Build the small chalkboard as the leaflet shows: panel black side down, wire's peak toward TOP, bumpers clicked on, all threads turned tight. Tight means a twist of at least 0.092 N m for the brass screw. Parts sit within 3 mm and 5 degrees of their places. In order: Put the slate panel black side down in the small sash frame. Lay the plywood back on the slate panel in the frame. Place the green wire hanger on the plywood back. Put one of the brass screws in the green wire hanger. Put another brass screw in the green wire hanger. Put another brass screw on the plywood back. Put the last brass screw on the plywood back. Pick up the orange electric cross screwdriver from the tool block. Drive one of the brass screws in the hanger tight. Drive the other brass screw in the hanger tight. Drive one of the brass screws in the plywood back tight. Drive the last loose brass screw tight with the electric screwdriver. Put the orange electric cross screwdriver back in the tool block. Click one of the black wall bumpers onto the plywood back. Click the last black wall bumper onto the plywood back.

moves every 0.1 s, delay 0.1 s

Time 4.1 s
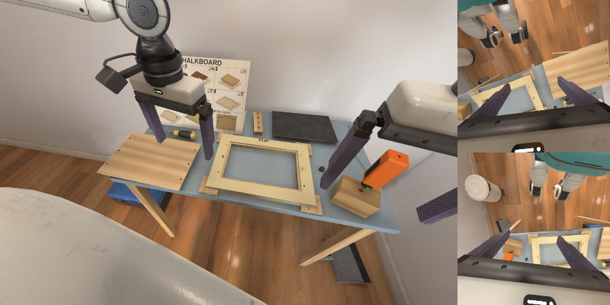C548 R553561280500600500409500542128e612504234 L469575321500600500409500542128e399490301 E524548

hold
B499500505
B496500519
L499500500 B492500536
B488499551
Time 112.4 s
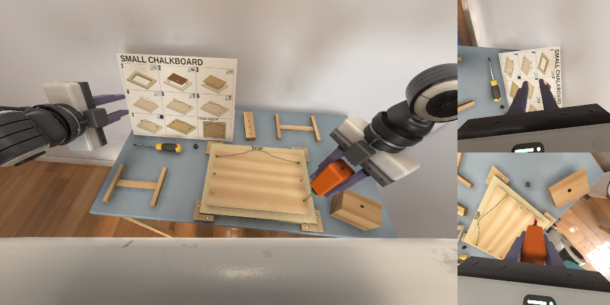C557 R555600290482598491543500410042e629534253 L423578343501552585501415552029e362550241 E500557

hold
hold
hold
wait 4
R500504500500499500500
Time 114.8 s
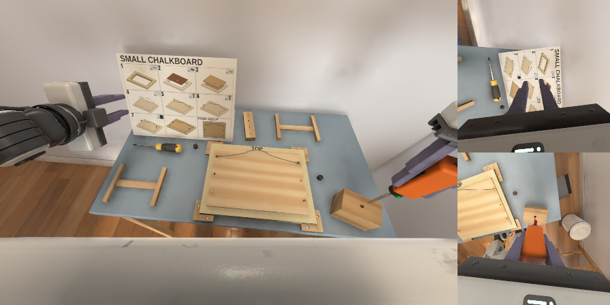C557 R593585282490598482588500452042e634529228 L423578343501552585501415552029e362550241 E500557

R500503501
hold
hold
hold
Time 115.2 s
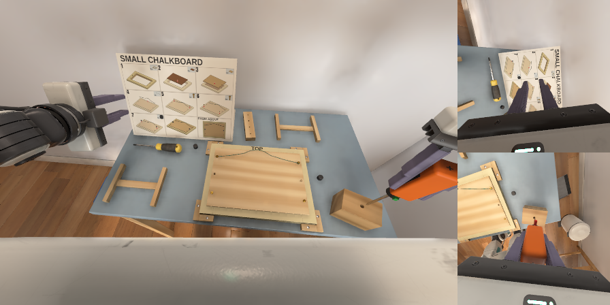C557 R593586282491598482588499453042e634529228 L423578343501552585501415552029e362550241 E500557

R499505500500500501500
R499511501
R500515501501500501500
R500518501
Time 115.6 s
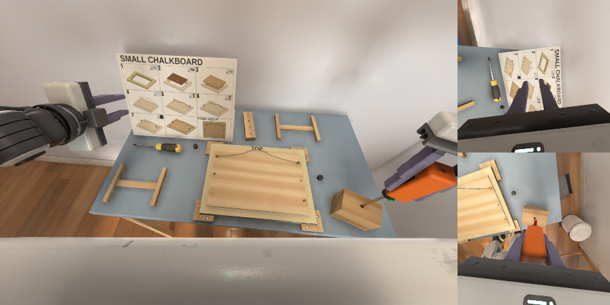C557 R593591282490598483588501453042e634529227 L423578343501552585501415552029e362550241 E500557

R500524500
R500533500
R501542501
R501527501
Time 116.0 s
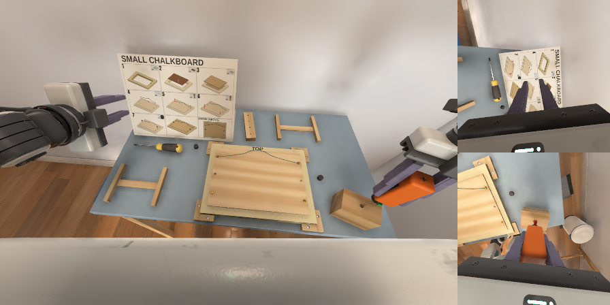C557 R592603282490598482588501453042e633530227 L423578343501552585501415552029e361550241 E500557

R500508500
hold
hold
hold
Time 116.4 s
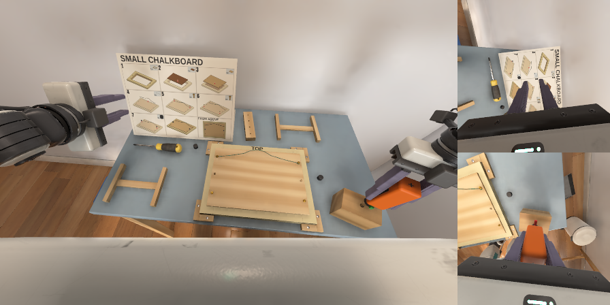C557 R593605282490598483588501453042e634530227 L423578343501552585501415552029e362550241 E500557

R499499500500500500520 L507508502498502501500
R499498500 L517518505494505503500
R500490500 L527530508490509505500
R501480500 L533538508486514508500
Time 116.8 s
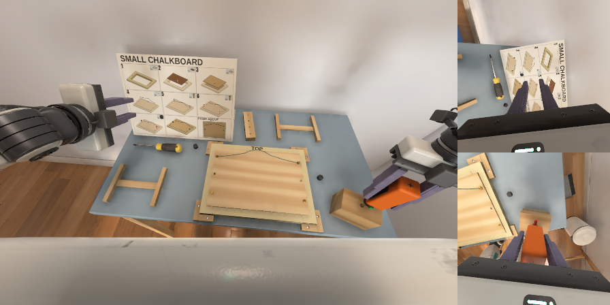C557 R592604282490598483588501453062e634530227 L430585345505559580509420559029e366558247 E500557

R500474500 L534541506481518510500
R500470500 L533539505477520512500
R500468500 L530537503476521513500
R500468500 L527535502475521513500
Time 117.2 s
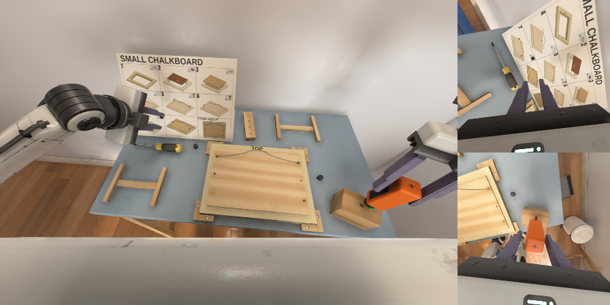C557 R593591282490598483588501453062e634529227 L444603347512583555540446574029e378565266 E500557

R500469500 L526534501475520512500
R500471500500500499468 L527535502475520511500
R503477503503501498500 L528539503476518511500
R506484506506502496500 L529541504479515510500
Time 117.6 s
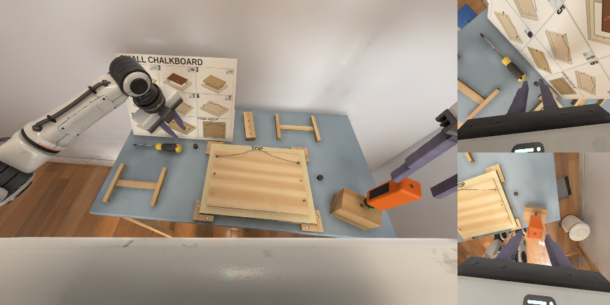C557 R593578283492599485588501452047e634528228 L456618348507598517569483571029e398565285 E500557

R510489508508502495500 L523537503485511507500
R511491510509502495500 L515531502491507504500
R510492510508502495500 L506525502
R509494509506501496500 L502519502
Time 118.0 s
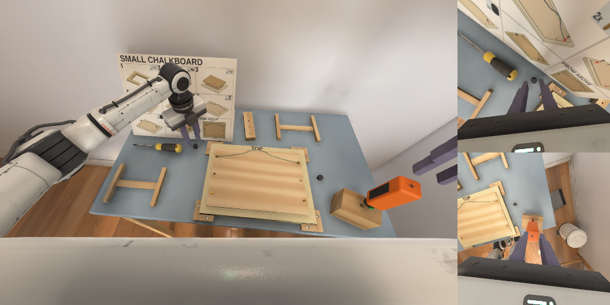C557 R597574287499600498586500450030e634528225 L463632349500600500577500563029e414566292 E500557

R506497505 L500511501
L500504500
L499501500
L499501500500500500500
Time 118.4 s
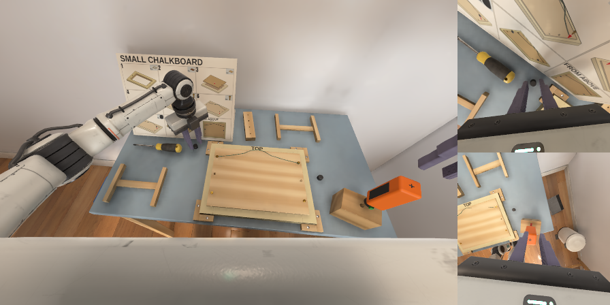C557 R599573288500600500586500449030e634528225 L463635349500600500577500563029e414568292 E500557

hold
hold
hold
L500503500
L500506500
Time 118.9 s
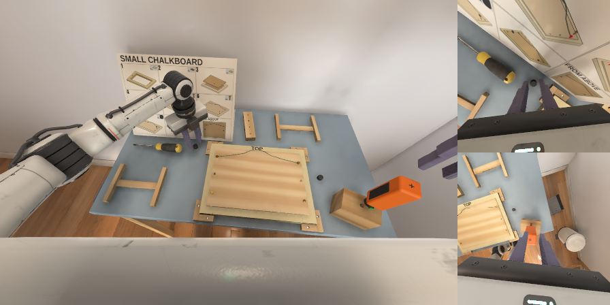C557 R599573288500600500586500449030e634528225 L463636349500600500577500563029e414568292 E500557

L500507500
L500506500500500500470
hold
hold
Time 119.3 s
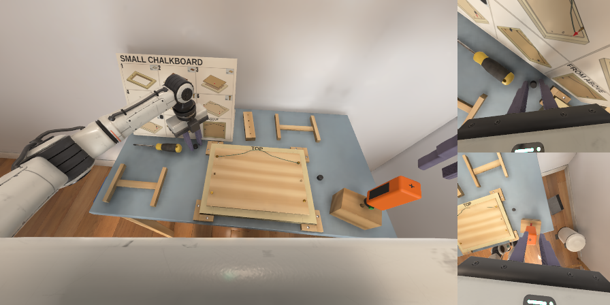C557 R599573288500600500586500449030e634528225 L463638349500600500577500563029e415569291 E500557

hold
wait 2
L500499500
L500493498500501500500
L502487495500503500500
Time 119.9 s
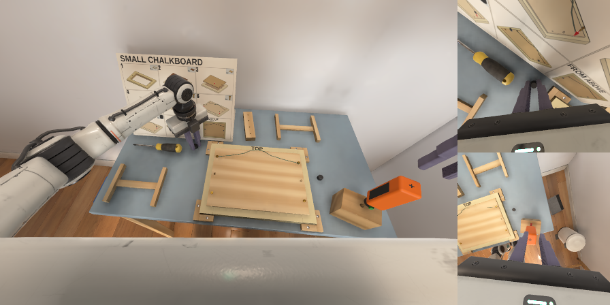C557 R599573288500600500586500449030e634528225 L463638348500600500577500563017e414568291 E500557

L507485485500508500500
L511486476499514500500
L514488471499521500500
L517489470499526500500
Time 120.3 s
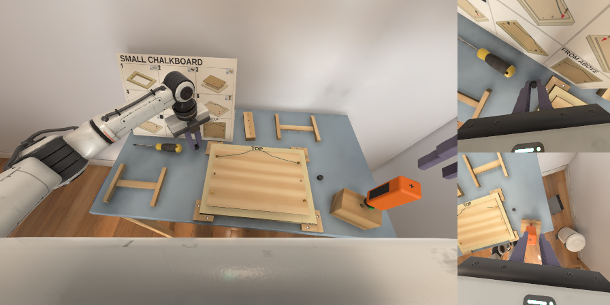C557 R599573288500600500586500449030e634528225 L467631341500600500586500550017e411568290 E500557

L517490471499530500500
L517491474499532500500
L518491475500532500500
L519491474500531499500
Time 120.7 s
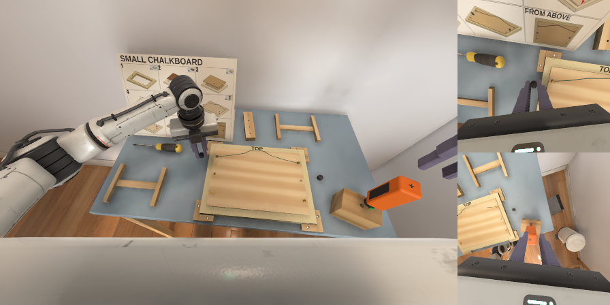C557 R599573288500600500586500449030e634528225 L474627329500600500600500507017e410567290 E500557

L519491473499527500500
L519492475499521500500
L516497481500514500500
L512503487500509500500
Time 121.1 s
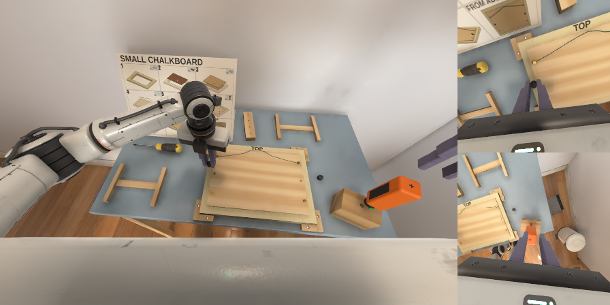C557 R599573288500600500586500449030e634528225 L482623318500600500595500470017e413567292 E500557

L506509493
L502511498
L500509500
hold
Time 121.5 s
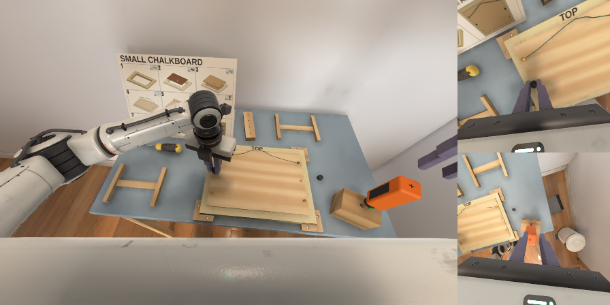C557 R599573288500600500586500450030e634528225 L485627315500600500594500465017e414568291 E500557

L500502500
L500501500
hold
hold
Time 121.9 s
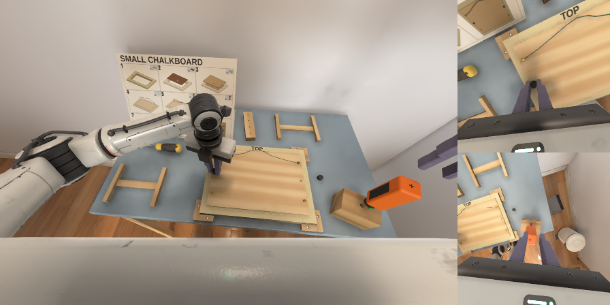C557 R599573288500600500586500449030e634528225 L484628315500600500594500465017e414568291 E500557

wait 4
L499501500
hold
hold
hold
L500502500
L500505500
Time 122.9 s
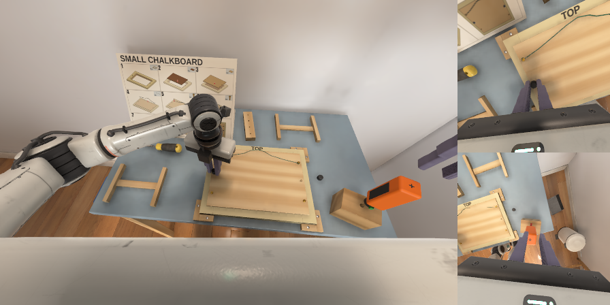C557 R599573288500600500586500449030e634528225 L484628315500600500594500465017e413569291 E500557

L500507499
L500507500
L500508500
L500508500
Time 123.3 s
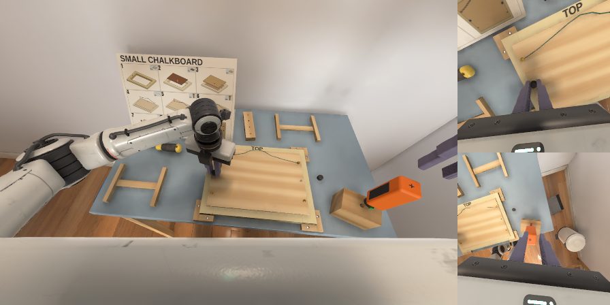C557 R599573288500600500586500449030e634528225 L484631315500600500594500465017e414570290 E500557

L500510499
L500512499
L500514499
L499515499
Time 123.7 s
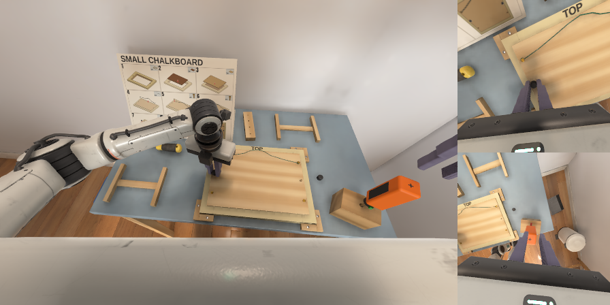C557 R599573288500600500586500449030e634528225 L484631316500600501594500465017e414570291 E500557

hold
hold
hold
L500506499
L500500500
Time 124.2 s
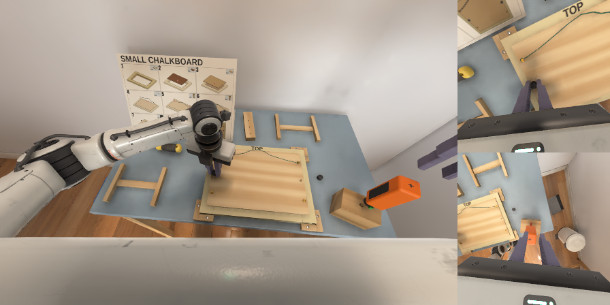C557 R599573288501600500586500449030e634528225 L484632316500600501594500465017e414570290 E500557

L500498500
L501497500
hold
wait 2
R499507508 L500499500
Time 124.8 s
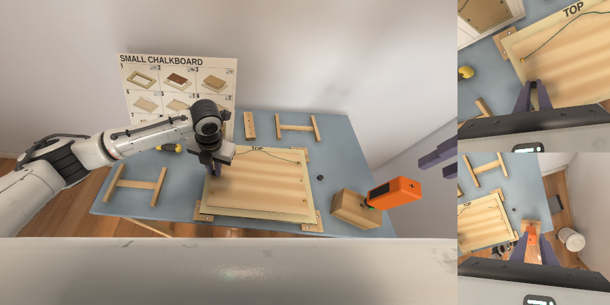C557 R599573288501600500586500449030e634528225 L484631315500600500594500465017e414570290 E500557

R498515516 L500500500500501500511
R496525522499499499500
R493532526500498499500 L500498500500500500500
R489538526500497498500 L499490499
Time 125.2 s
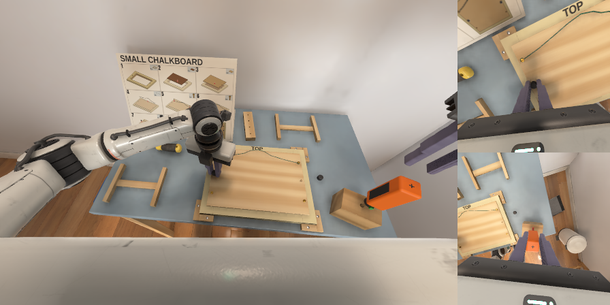C557 R598581295501600499587499450030e633530234 L484632315500600500593500464018e414570290 E500557

R485541524500496498500 L496483498
R482542522500495499500 L486478496500499500500
R481543520500495500500 L474476493500498500500
R480543516501495500500 L464474490499498499500
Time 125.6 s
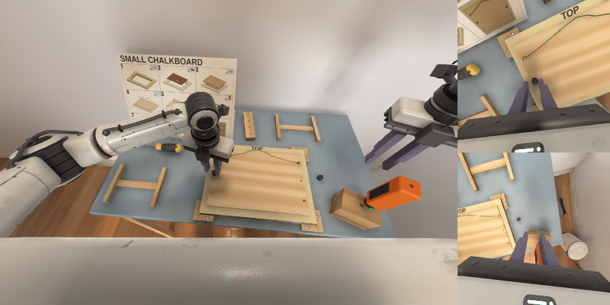C557 R591599306503600498590496456030e631535246 L480624314501600501594500466028e407566290 E500557

R479544514501494501500 L457473488499497499503e459480488
R479545512502495502500 L455473487500496499500e454474484
R481545509502496502500 L454473487499496499500e456476479
R485542506 L454473487499495499500e459479474
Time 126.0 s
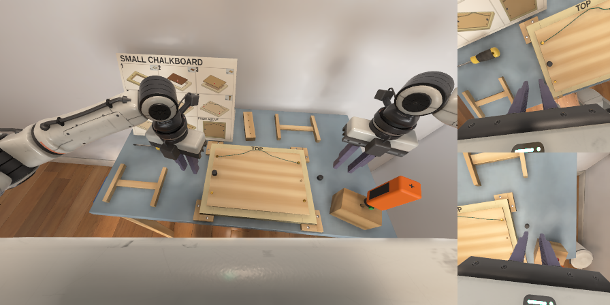C557 R582619311501600499593498463030e627543254 L462612309503600501595498470031e388557282 E500557

R489538504501499501500 L453474486499493500500
R495529501501499501500 L453475486499492500500
R499518500e498504502 L453474487499492500500
R500509500e499499502 L453474487499492500500
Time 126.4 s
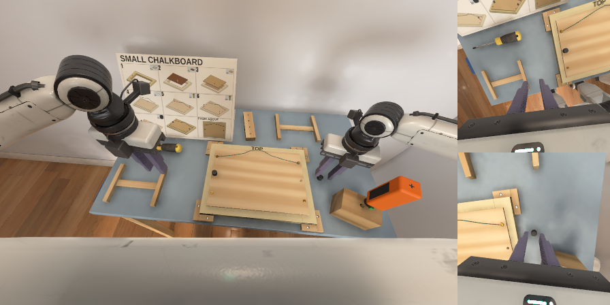C557 R578634313500600500594500465030e625547257 L442600303504600501598497480031e372548268 E500557

R500503501 L453474486499492501500
L453474486499493502500
L453474486499493502500
L453474487499494502500
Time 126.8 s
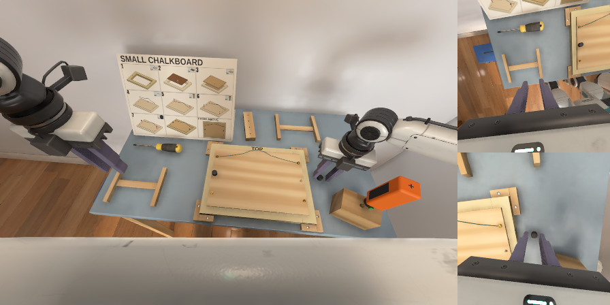C557 R578635313500600500594500465030e625547258 L421589298502600501600498491031e361537249 E500557

L453474487499495502500
L456475487499496501500
L461477488
L470483491500499501500
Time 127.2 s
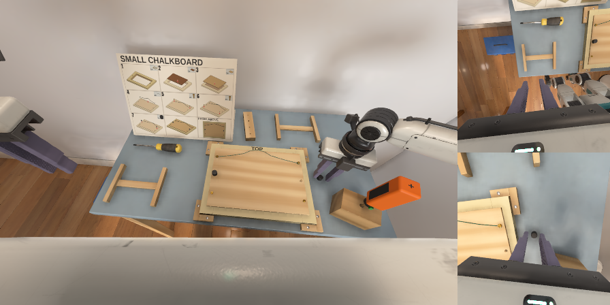C557 R578635313500600500594500465030e625547258 L401578292501600500600499499031e358528231 E500557

L480490495
L490495498
hold
hold
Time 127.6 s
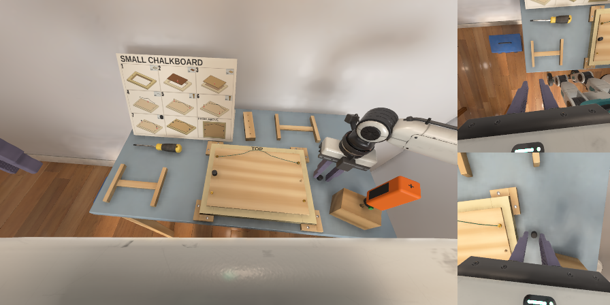C557 R579635313500600500594500465030e625547258 L394573290501600500600499499031e358526227 E500557

hold
hold
R500503500
R501506501
R501508501
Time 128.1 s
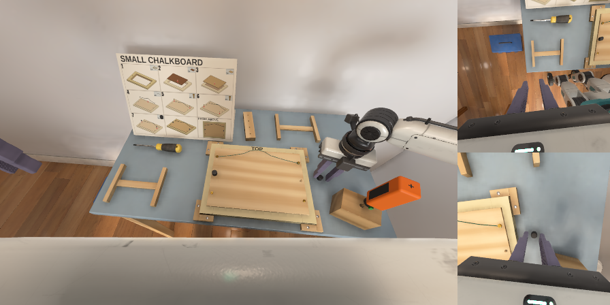C557 R579636313500600500594500465030e625547258 L394574290500600500600500499031e358526227 E500557

R500507501
R500504501
hold
hold
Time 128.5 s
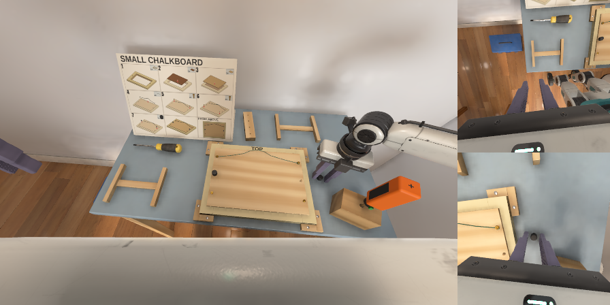C557 R579639313500600500594500465030e624548258 L394574290500600500600500499031e358526227 E500557

R500500500500500500470
hold
hold
hold
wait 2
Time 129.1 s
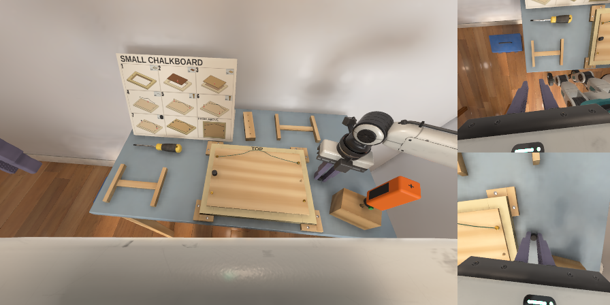C557 R579639313500600500594500465017e624548258 L394574290500600500600500499031e358526227 E500557

R500499500
R498491499
R495483497
R484478493500499499500
R473477489
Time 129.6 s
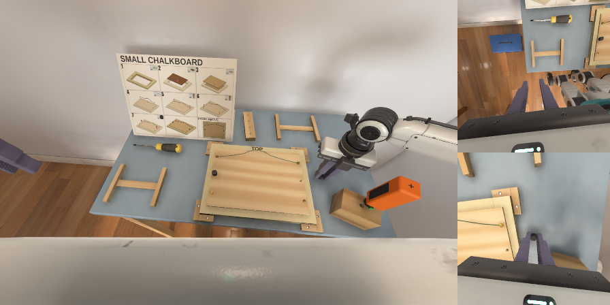C557 R576632312501600501594500465017e625547258 L394574290500600500600500499031e358526227 E500557

R465478490
R463482491
R469489494499501501500
R479497497
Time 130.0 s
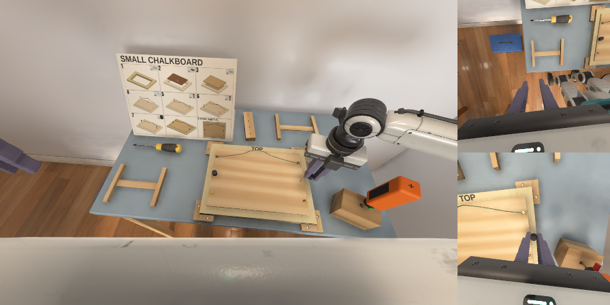C557 R561625308501600500594499465017e621548265 L394574290500600500600500499031e358526227 E500557

R489505498
R496511499
R500509500
R501505500
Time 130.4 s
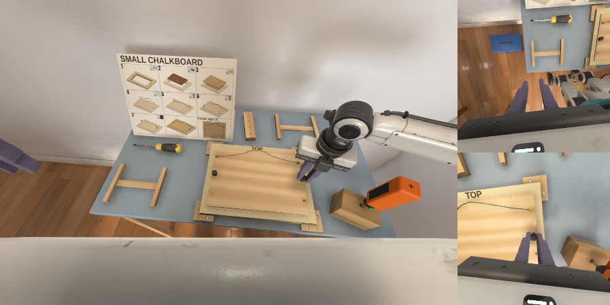C557 R558628308500600500594499465017e619550266 L394574290500600500600500499031e358526227 E500557

hold
R500501500
hold
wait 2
R500503501
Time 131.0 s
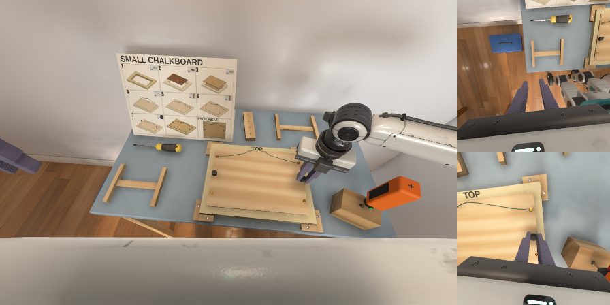C557 R558628308500600500594499465017e620550266 L394574290500600500600500499031e358526227 E500557

R501506501
R501508501
R500507500
R500507500
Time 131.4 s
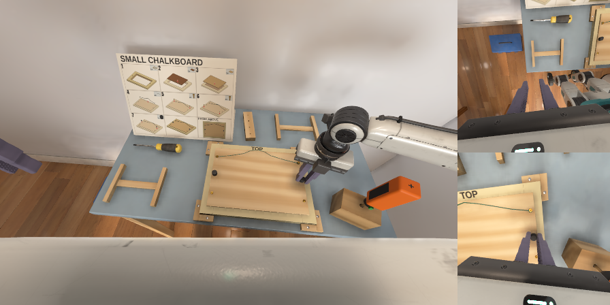C557 R558631308500600500594500465017e619551266 L394574290500600500600500499031e358526227 E500557

R500508500
R500510500 L500500500
R500512500
R500513500
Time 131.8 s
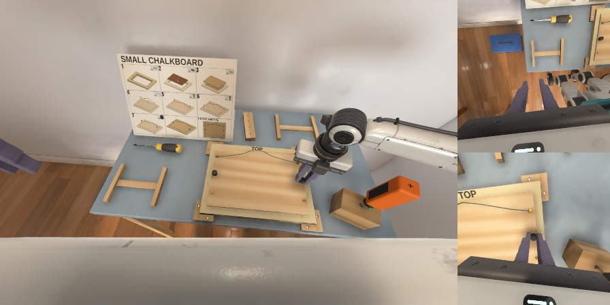C557 R559632309501600500594499465017e619552267 L394574290500600500600500499031e358526227 E500557

R500514500
hold
hold
hold
R500505500
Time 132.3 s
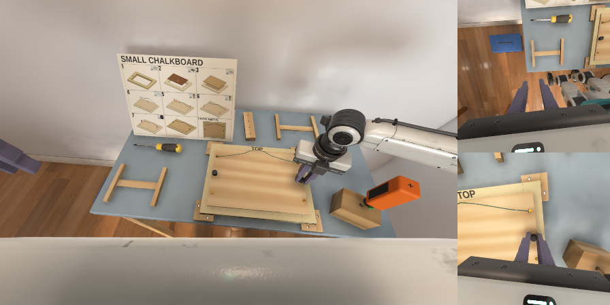C557 R559632309501600500594499465017e619552267 L394574290500600500600500499031e358526227 E500557

R500501500
R500499500
R500498500 L500500500
R500497500
hold
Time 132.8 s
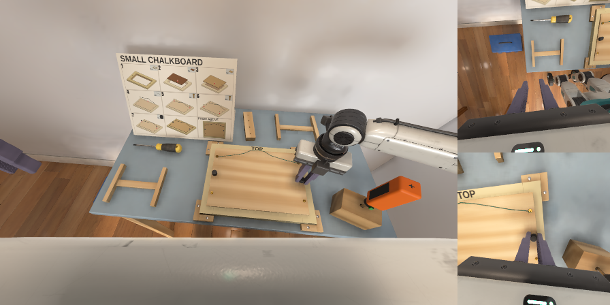C557 R559632308500600500594500465017e619552266 L394573290500600500600500499031e358526227 E500557

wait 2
R500499500
R500500500500500500511
R500500500
hold
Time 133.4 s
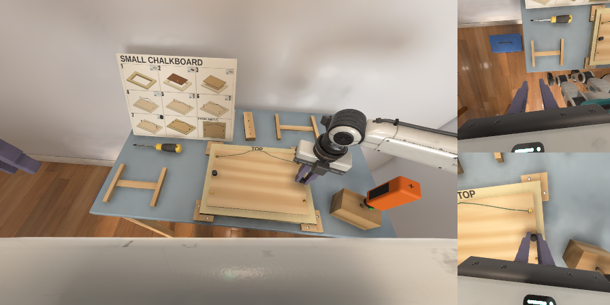C557 R559632308501600500594500465017e619552266 L394574290500600500600500499031e358526227 E500557

hold
R500499499
R500492499
R500483497500500500517
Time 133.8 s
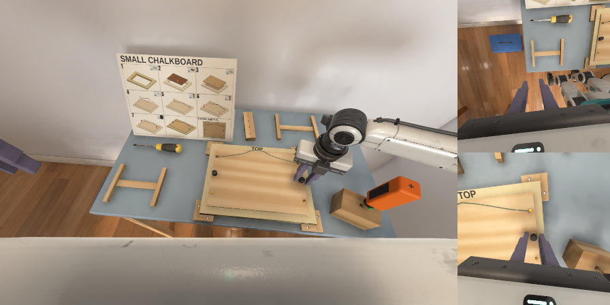C557 R559631308500600500594500465028e619551266 L394574290500600500600500499031e358526227 E500557

R500475491
R500469484e508485494
R500464477500500499500e509483493
R500461473e509484491
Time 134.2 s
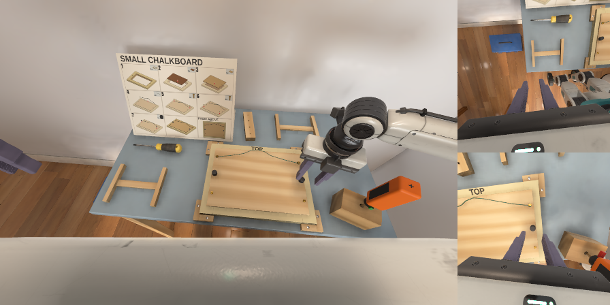C557 R558617302501600501594499465045e623545263 L394573290500600500600500499031e358526227 E500557

R500463474499500500500e507485491
R499468478
R499476484499500501500
R499484489
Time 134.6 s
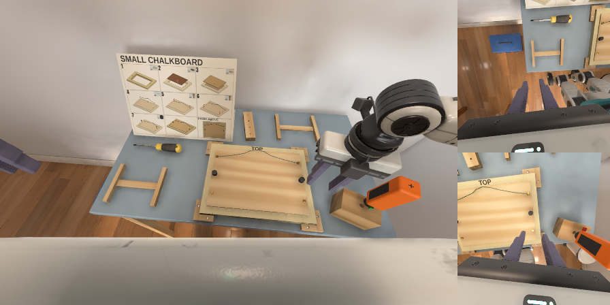C557 R558603292500600501594500465045e626540259 L394574290500600500600500499031e358526227 E500557

R500492494
hold
hold
hold
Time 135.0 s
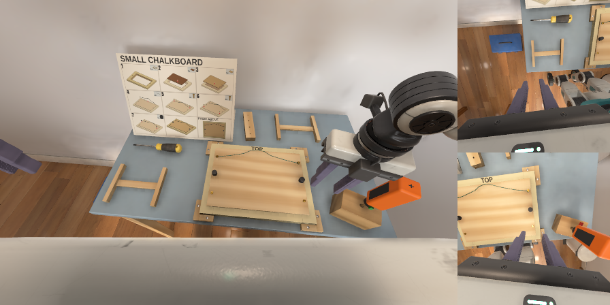C557 R558601291500600500594500465045e626539259 L394574290500600500600500499031e358526227 E500557

hold
hold
hold
hold
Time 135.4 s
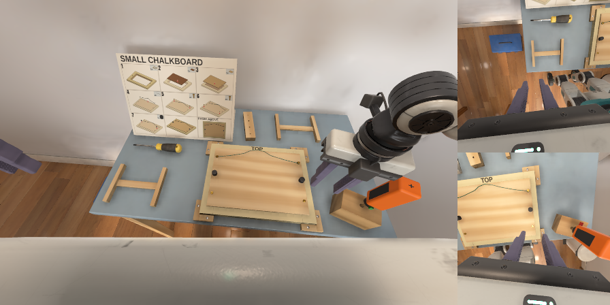C557 R558601291500600500594500465045e626539259 L394574290500600500600500499031e358526227 E500557

hold
hold
hold
hold
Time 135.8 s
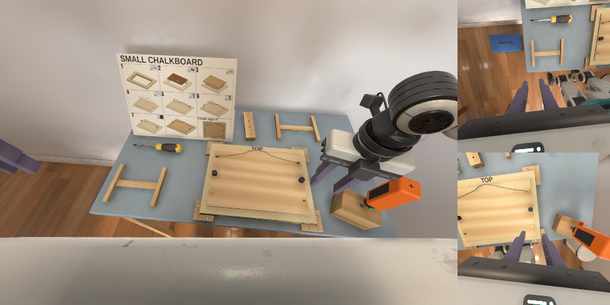C557 R558601291500600500594500465045e626539259 L394574290500600500600500499031e358526227 E500557

done
